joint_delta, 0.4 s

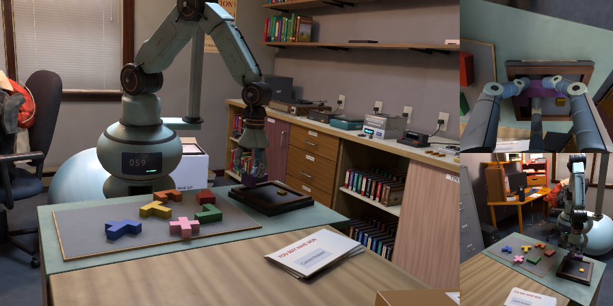R joints -39 37 102 -8 36 -39, 387 322 72, 2 1 -100, 11 99 1, 27, tips 0 -20 146, 17 9 146, -21 13 147. Torso joints 296. Base. Camera 1531 -70 438, -94 26 -24, 25 97 6

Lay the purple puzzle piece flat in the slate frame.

R500506512484473522485t500506498i495498498m509494497
